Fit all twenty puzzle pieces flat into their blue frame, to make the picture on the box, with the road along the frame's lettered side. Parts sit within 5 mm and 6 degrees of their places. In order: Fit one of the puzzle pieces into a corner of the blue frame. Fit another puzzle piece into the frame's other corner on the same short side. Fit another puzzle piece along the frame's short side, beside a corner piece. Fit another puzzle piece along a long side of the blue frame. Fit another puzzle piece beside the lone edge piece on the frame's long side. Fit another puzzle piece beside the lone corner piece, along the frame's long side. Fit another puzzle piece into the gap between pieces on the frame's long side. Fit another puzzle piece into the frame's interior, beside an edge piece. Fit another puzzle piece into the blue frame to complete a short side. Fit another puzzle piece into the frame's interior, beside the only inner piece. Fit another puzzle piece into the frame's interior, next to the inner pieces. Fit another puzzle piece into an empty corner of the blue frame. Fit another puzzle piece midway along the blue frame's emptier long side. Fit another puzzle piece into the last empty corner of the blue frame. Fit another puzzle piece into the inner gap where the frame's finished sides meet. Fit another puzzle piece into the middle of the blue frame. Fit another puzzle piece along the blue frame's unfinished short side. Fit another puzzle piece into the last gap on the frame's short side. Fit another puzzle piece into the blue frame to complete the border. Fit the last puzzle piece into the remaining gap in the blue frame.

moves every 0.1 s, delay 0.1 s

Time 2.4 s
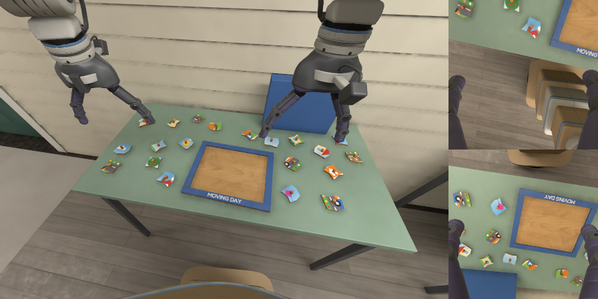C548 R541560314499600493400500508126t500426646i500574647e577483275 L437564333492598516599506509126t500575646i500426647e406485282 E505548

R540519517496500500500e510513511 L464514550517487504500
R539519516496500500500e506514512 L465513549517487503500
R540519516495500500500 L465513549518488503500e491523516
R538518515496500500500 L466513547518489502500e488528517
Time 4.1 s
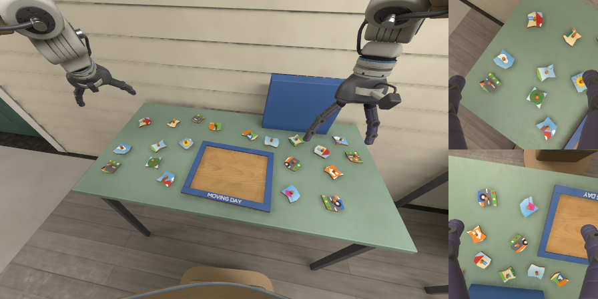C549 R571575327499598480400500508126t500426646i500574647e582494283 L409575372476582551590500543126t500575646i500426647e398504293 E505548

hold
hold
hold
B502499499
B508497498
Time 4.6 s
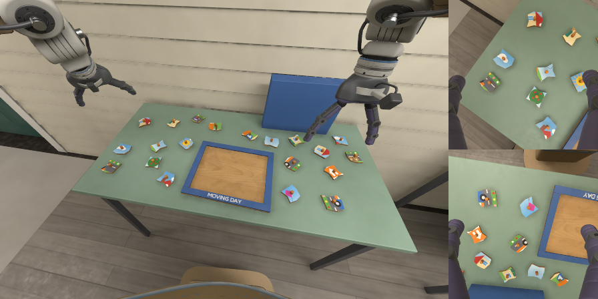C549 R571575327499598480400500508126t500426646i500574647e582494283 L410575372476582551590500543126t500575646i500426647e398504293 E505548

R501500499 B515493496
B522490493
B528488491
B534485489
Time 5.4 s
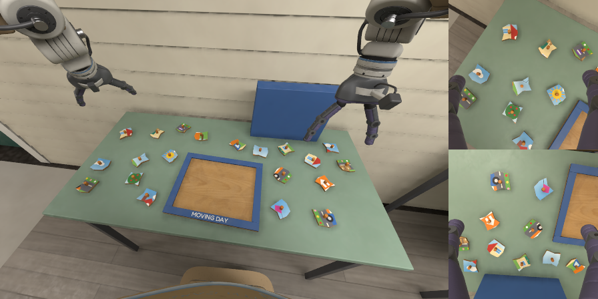C549 R571575327499598480400500508126t500426646i500574647e582494283 L410575372476582551590500543126t500575646i500426647e398504293 E505548

B540482488
B538483488
B533486490
B527488492
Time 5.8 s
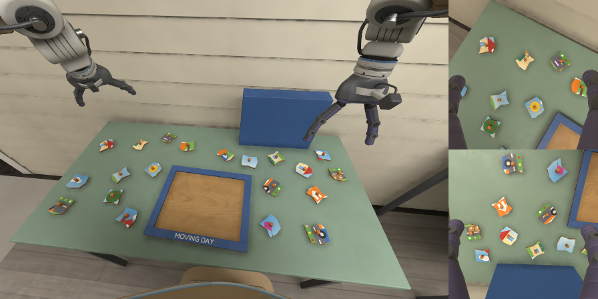C549 R571575326498598480400500508126t500426646i500574647e582494283 L410575372476582551590500543126t500575646i500426647e398504292 E505548

B520491493
B514494495
hold
hold
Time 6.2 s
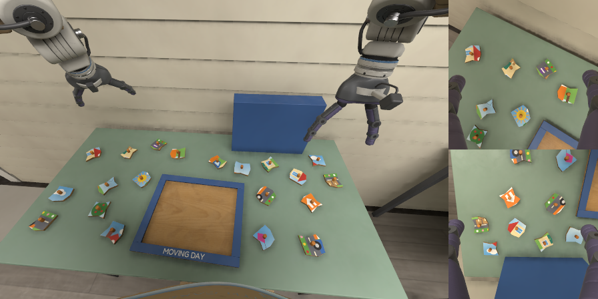C549 R571575326498598480400500508126t500426646i500574647e582494282 L409575371475582551590500543126t500575646i500426647e397504292 E505548

hold
hold
hold
hold
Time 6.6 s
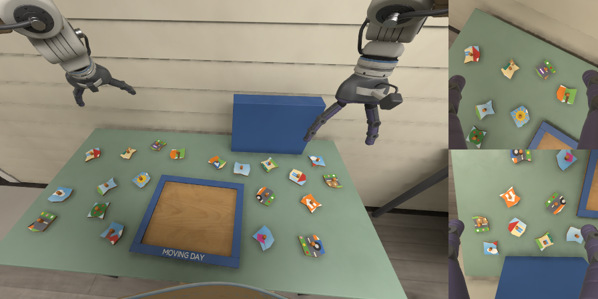C548 R571575326499598481400500508126t500426646i500574647e583494283 L410574372476582551590500543126t500575646i500426647e398504293 E505548

hold
hold
R507500476505500500500t500504500i500496500 L498500496500498499500t500496500i500505500
R513500455510500499500t500512500i500488500 L496502494500496497500t500488500i500512500
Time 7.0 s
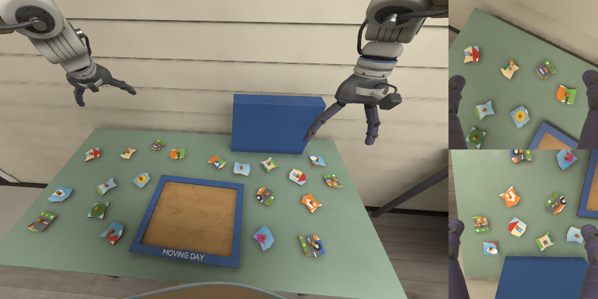C549 R571575327499598480400500508126t500426646i500574647e582494283 L410575372476582551590500543126t500575646i500426647e398504293 E505548

R517498442514500499500t500512500 L494505489500493494500t500488500i500512500
R517498437512500500500t500510499i500489499 L488510484499487490500t500490500i500511500
R514499445509500500500t500507500i500489500 L481517480498482487500t500493500i500511500
R507500470t500505500i500489500 L478519479498480487500t500495500i500511500
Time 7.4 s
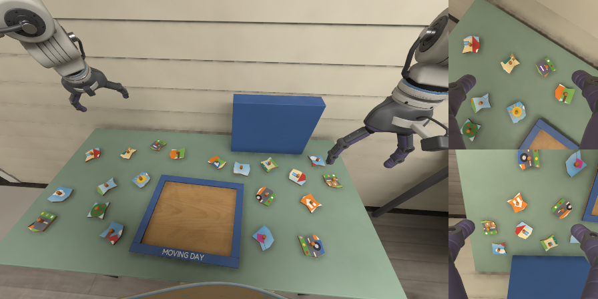C548 R577575306500600497400500508106t500439646i500561647e610491266 L406578368477585548585493553106t500561646i500439647e393506291 E505548

Rt500505500i500488500 L476521479498479486500t500495500i500511500
Rt500506500i500489500 L477521479497479487500t500494500i500511500
R500499499t500507500i500488500 L477520477497478487500t500493500i500511500
Rt500508500i500488500 L478518476497478488500t500492500i500511500
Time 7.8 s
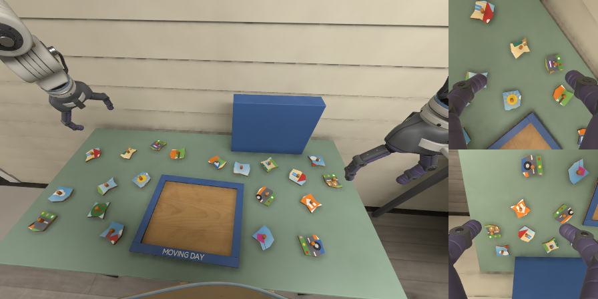C548 R579576299500600500400500508085t500446646i500547647e617492261 L397587360481590539563480575085t500554646i500453647e385512287 E505548

Rt500508500i500488500 L477519475497477488500t500492500i500512500
Rt500508500i500488500 L478520476497477489500t500492500i500512500
Rt500508500i500489500 L478519477497477490500t500492500i500512500
Rt500508500i500495500 L478519477497477491500t500492500i500506500
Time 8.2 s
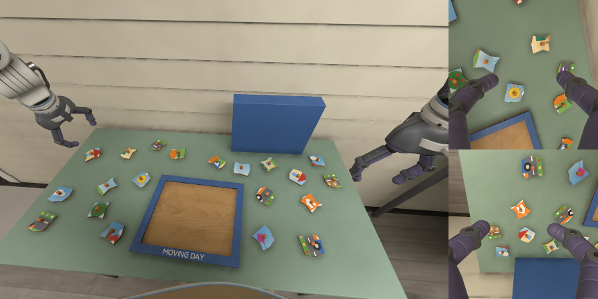C548 R579576299500600500400500508061t500456646i500533647e617492261 L388595350486594530532475592061t500544646i500466647e377518282 E505548

Rt500512500i500495500 L478519477497476491500t500489500i500505500
Rt500512500 L478519477497476492500t500488500
Rt500502499i500496499 L478520477497476492500t500498499i500505499
Rt500508498i500485496 L478520477497477493500t500492498i500515496
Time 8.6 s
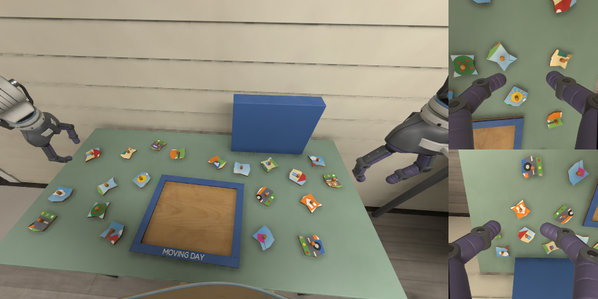C548 R579576299500600500400500508041t500469646i500526647e617492261 L379604341490597522495478597041t500532647i500474647e371524276 E505548

Rt500503499i500497499 L477520476497476494500t500497499i500504499e493507490
Rt500510498i500490497 L478519476497476494500t500489498i500510497e494507491
Rt500501501i500508502 L478519476497475494500t500499501i500492502
L477520476496475495500
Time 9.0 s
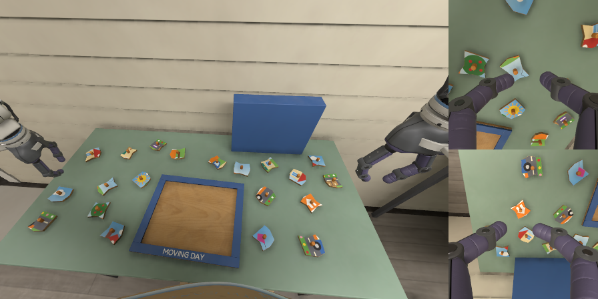C548 R579576299500600500400500508027t500475645i500518645e617492261 L369613332493599515461484591026t500525645i500483645e367528271 E505548

Ri500508502 L478519476496475496500
L479519477497476496500
L478520476497475496500
L477520476497475497500
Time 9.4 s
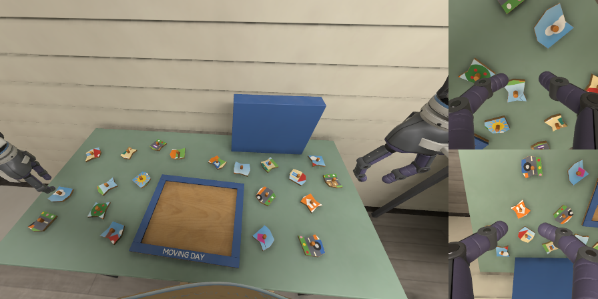C548 R579576299500600500400500508033t500475646i500524646e617492261 L360622322496600507431492572034t500526646i500475647e365532267 E505548

L478519476497475498500
L477520476498475498500
L477520476498475499500
L478519476498476499500
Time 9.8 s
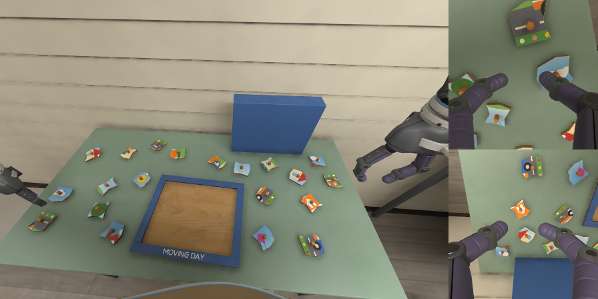C548 R579576299500600500400500508034t500475646i500525646e617492261 L350631312499600502410498543034t500526646i500475647e363537264 E505548

L482516479499479499500
L487511485500485500500
L493505491500491500500
L498501496
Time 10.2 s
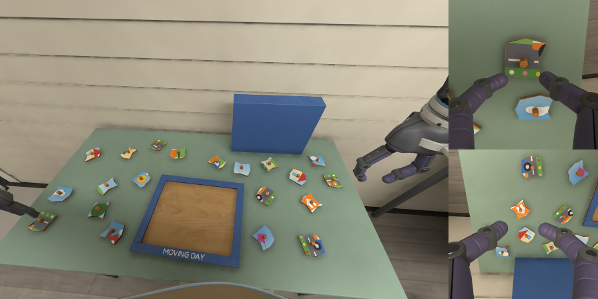C548 R579576299500600500400500508034t500475646i500525646e617492261 L343639305500600500401500515034t500526646i500475647e363540262 E505548

hold
hold
hold
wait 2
R502498499 L501498500
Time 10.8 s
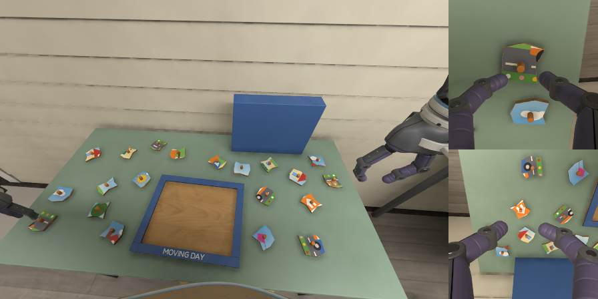C548 R579576299500600500400500508034t500475646i500525646e617492261 L342639304500600500401500511034t500526646i500475647e363540262 E505548

hold
hold
hold
L502509500t500495500i500505500
L504520502500500501500
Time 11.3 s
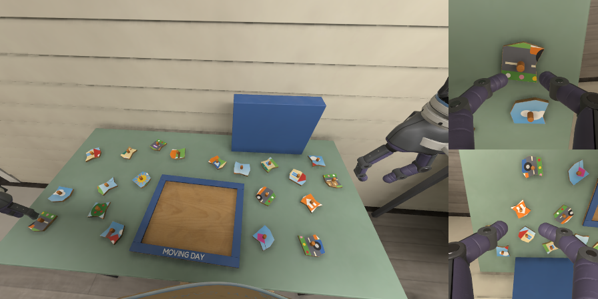C548 R579575299500600500400500508034t500475646i500525646e617492261 L342639304500600500401500512034t500526646i500475647e363540262 E505548

L504523501t500495500i500505500
L502520501t500495500i500505500
L501514499t500495500i500505500
L501506499t500495500i500505500
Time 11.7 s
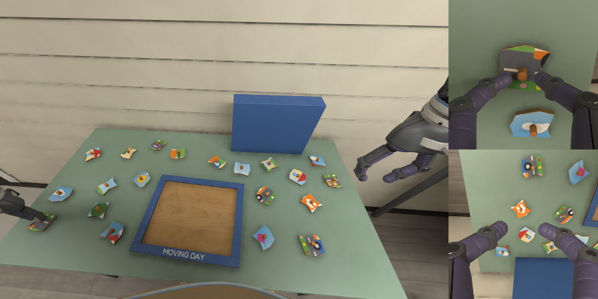C548 R579575299500600500400500508034t500475646i500525646e617492261 L343648305500600500401500512022t500520646i500481647e365544267 E505548

L501501499t500495500i500505500
L501499499t500495500i500505500
Lt500495500i500505500
Lt500497500i500503500
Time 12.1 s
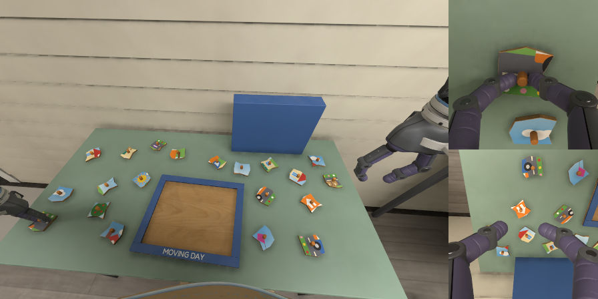C548 R579575299500600500400500508034t500475646i500525646e617492261 L343651305500600500401500512011t500513646i500486647e365545268 E505548

Lt500497498i500505497
Lt500496498i500507497
Lt500494498i500509497
hold
Li500508497
hold
L501497499
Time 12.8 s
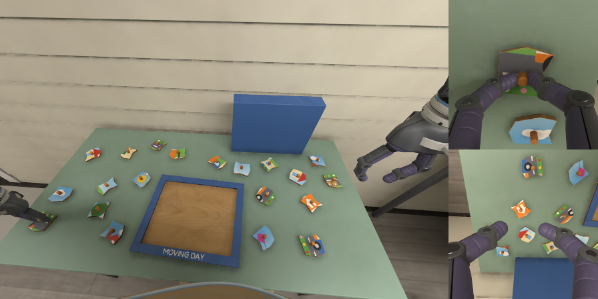C548 R579575299500600500400500508034t500475646i500525646e617492261 L343651305500600500401500512008t500512646i500488647e365545267 E505548

L501492499
L502486499500501500500
L507479499500505500500
L515475498500512499500
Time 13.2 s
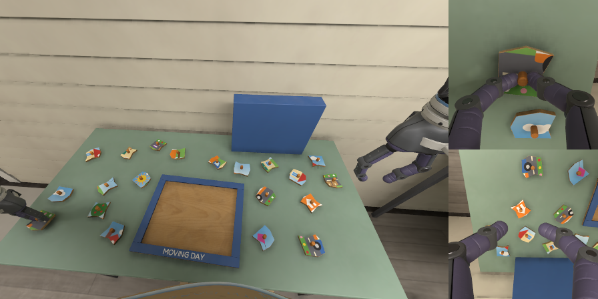C548 R579575299500600500400500508034t500475646i500525646e617492261 L343647305500600500401500513008t500512646i500488647e365544266 E505548

L529476496500524499500
L542482494500535500500
L549489494500541500500
L552495493499543500500
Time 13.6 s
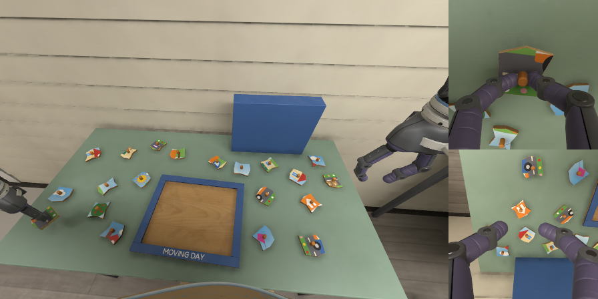C548 R579575299500600500400500508034t500475646i500525646e617492261 L356639304500600501413499548007t500512646i500488647e362540259 E505548

L553498493499544500500
L553499494500544499500
L551499494500543499500
L551498493499544499500
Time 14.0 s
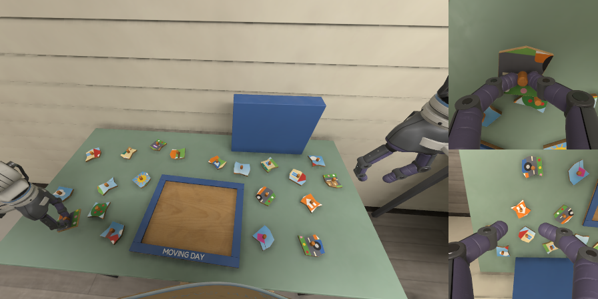C548 R579575299500600500400500508034t500475646i500525646e617492261 L377639302499600500458499591007t500512646i500488647e361539259 E505548

L552498493499544499500
L552498493500544499500
L552499494500543499500
L552499493500544500500
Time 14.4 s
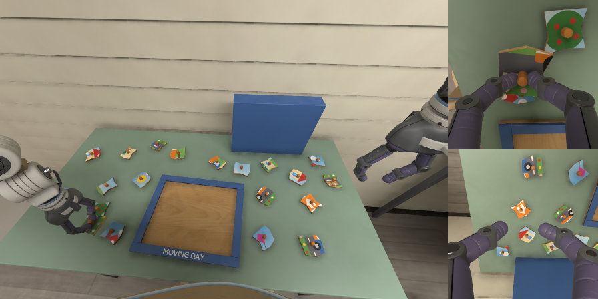C548 R579575299500600500400500508034t500475646i500525646e617492261 L398639299500600500520500598007t500512646i500488647e365539267 E505548

L551498494500543500500e525500540
L551498494500543499500e531500541
L551498494500543499500e535500541
L551499493500543499500
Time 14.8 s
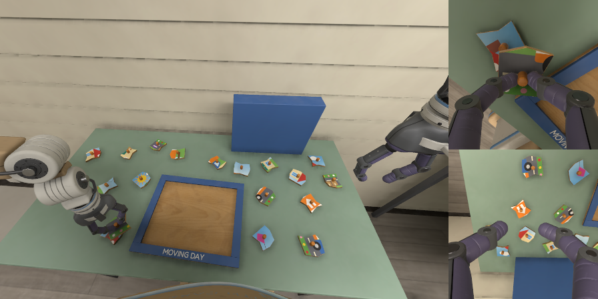C548 R579576299500600500400500508034t500475646i500525646e617492261 L419639297500600500574500568007t500512646i500488647e374540283 E505548

L550498493500542500500
L547499494500539500500
R500499499 L536502495500530499500
L522506496499519499500
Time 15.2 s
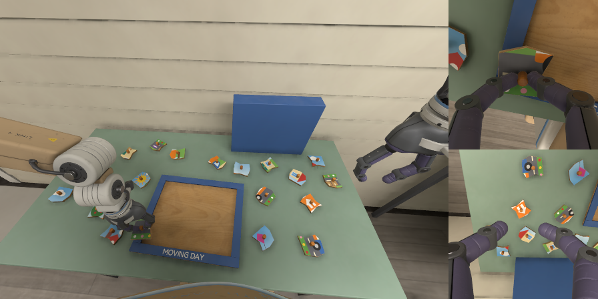C548 R579576299500600500400500508034t500475646i500525646e616492261 L439639295500600500599500516007t500512646i500488647e392542299 E505548

L510504498500509499500
hold
L500499499
hold
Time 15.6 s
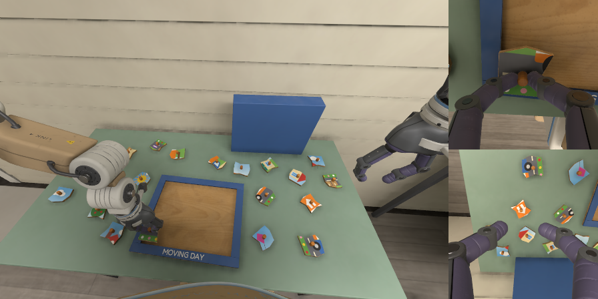C548 R579576299500600500400500508034t500475646i500525646e616492261 L443641294500600500600500504007t500512646i500488647e398544302 E505548

hold
hold
L499499499
L498499499
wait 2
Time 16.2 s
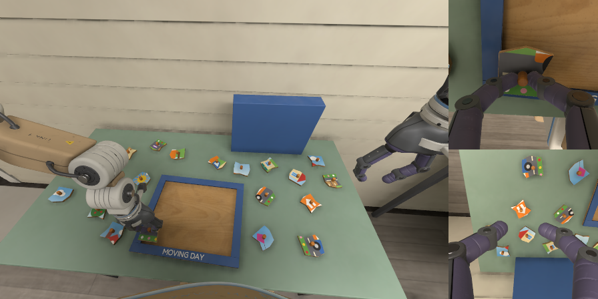C548 R579576299500600500400500508034t500475646i500525646e616492261 L442641294500600500600500504007t500512646i500488647e397544302 E505548

hold
L500500500
L500503499500500501500
L500505499
L500505499
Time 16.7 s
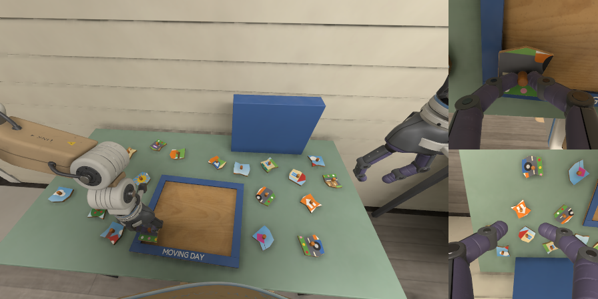C548 R579576299500600500400500508034t500475646i500525646e616492261 L442642294500600500600500504007t500512646i500488647e398544302 E505548

L500505499500501500500i500507498
L500505498
L499505499
L499504499
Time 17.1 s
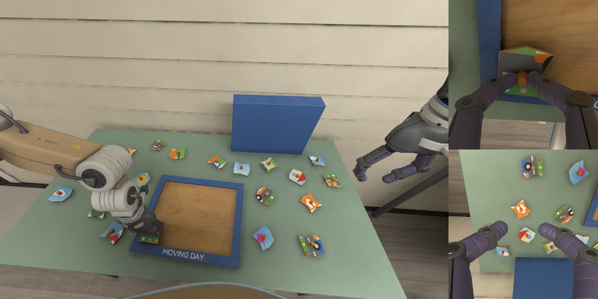C548 R579576299500600500400500508034t500475646i500525646e616492261 L442645294500600500600500503008t500511646i500487647e398546302 E505548

L500504499
L500505499
L499505498
L498504498
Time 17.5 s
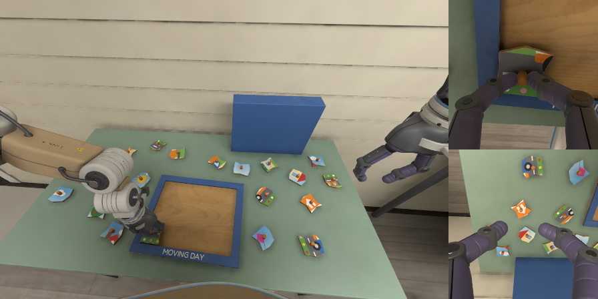C548 R579576299500600500400500508034t500475646i500525646e616492261 L442647294499600500600501503008t500511646i500487647e398548302 E505548

L499503498
L499502499
hold
L500500499
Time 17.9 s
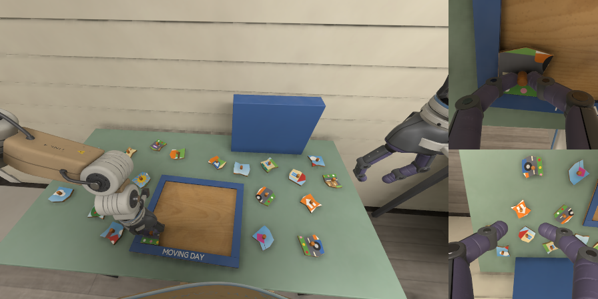C548 R579576299500600500400500508034t500475646i500525646e616492261 L442649294500600500600500503008t500511646i500487647e398549301 E505548

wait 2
Lt500497498i500505498
L500499499t500499500i500501500
Lt500502500i500498500
Lt500504500i500496500
L500498499t500507500i500493500
L499497499t500513500i500486500e501497501
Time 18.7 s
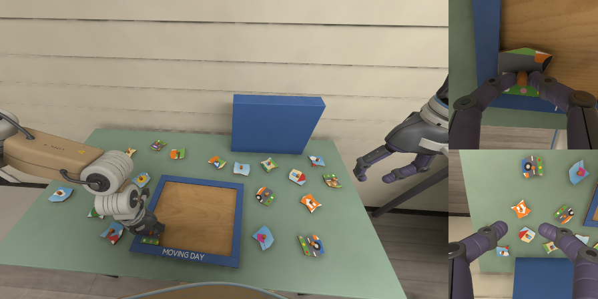C548 R579576299500600500400500508034t500475646i500525646e616492261 L442649294500600500600500503013t500514646i500485647e398549301 E505548

L499491499t500510500i500490500e501491502
L499485500500499500500i500494499
L496478506500495500500i500499499
L492477515500488500500
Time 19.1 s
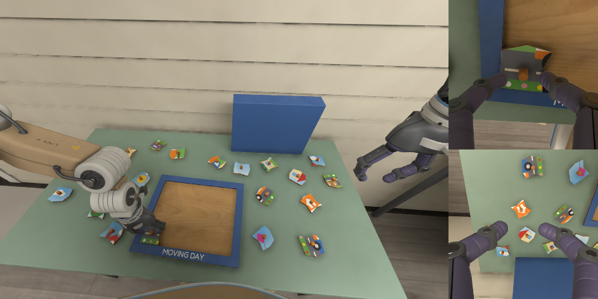C548 R579576299500600500400500508034t500475646i500525646e616492261 L442644294500600500600500504035t500526646i500474647e398546302 E505548

L483483532500477500500
L476493545500468500500
L471498554500462500500
L470498557500459500500
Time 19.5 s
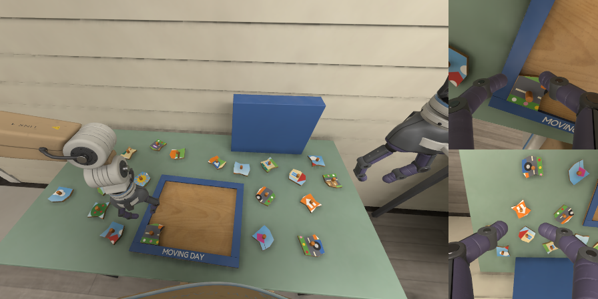C548 R579576299500600500400500508034t500475646i500525646e616492261 L434639309500600500592500539035t500526646i500475646e391540298 E505548

L469498558501458500500
L470498555501460500500
L471499554501461500500
L473499552501463501500
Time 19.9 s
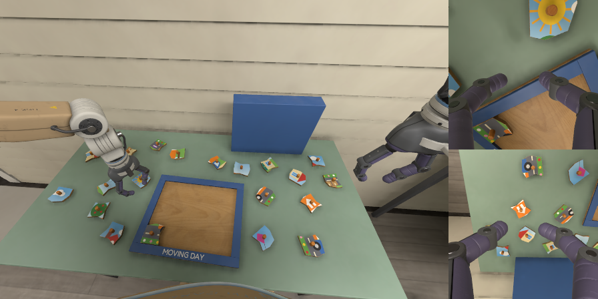C548 R579576299500600500400500508034t500475646i500525646e616492261 L422639333501600499555500584035t500526646i500475646e391540298 E505548

L480499539501472501500
L488498524501482501500
L494499510501491501500
hold
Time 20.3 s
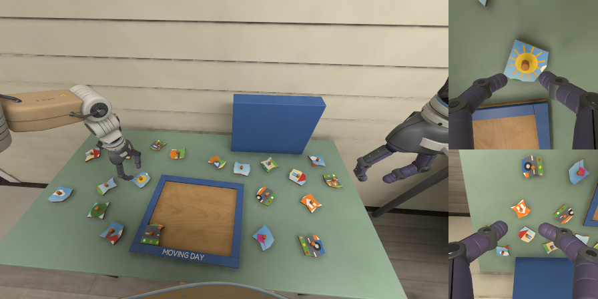C549 R579576299500600500400500508034t500475646i500525646e616492260 L414639347501600499521501598035t500526646i500475646e398543302 E505548

hold
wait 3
L501498498
hold
hold
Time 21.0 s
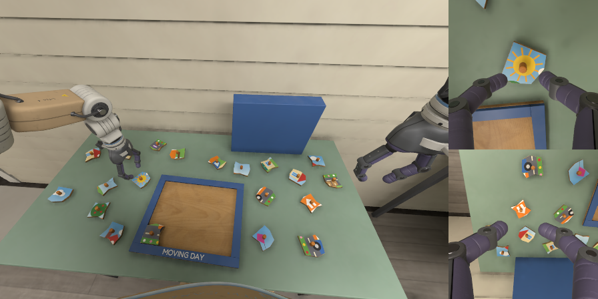C548 R579576299500600500400500508034t500475646i500525646e616492260 L414639347500600500520500598035t500526646i500475646e399543302 E505548

hold
L502510498t500494499i500504500
L504521497
L504525497t500494500i500504501
L503521498t500496500i500504500
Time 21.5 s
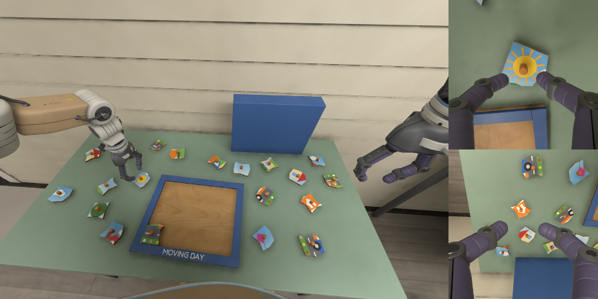C548 R579576299500600500400500508034t500475646i500525646e616492261 L415643347500600500520500598028t500521646i500477646e400546303 E505548

L501515499t500496500i500505500
L500507499t500495500i500505500
L500501499t500496500i500505500
Lt500496500i500505500
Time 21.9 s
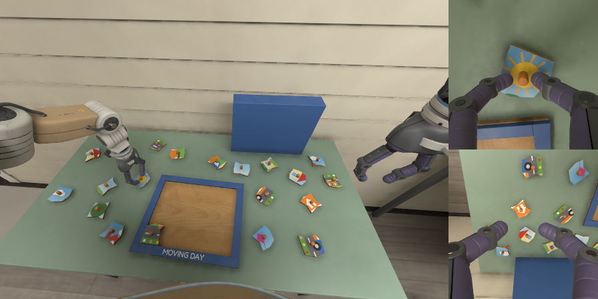C548 R579576299500600500400500508034t500475646i500525646e616492260 L415650347500600500520500598018t500516646i500482647e403551303 E505548

L500499498501500500500t500495500i500505500
Li500505500
Lt500499500i500501500
Lt500497498i500506497
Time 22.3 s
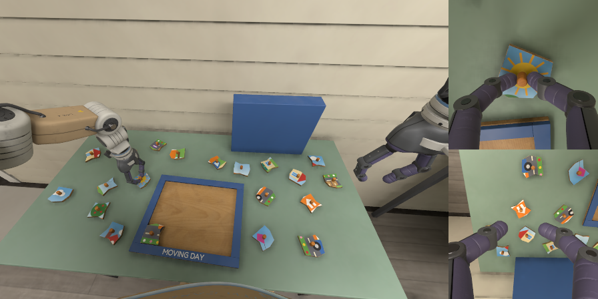C548 R579576299500600500400500508034t500475646i500525646e616492260 L415651347500600500520500598009t500512646i500486647e402551303 E505548

Lt500496498i500507497
Lt500495498i500508497
Li500507498
hold
L500497499
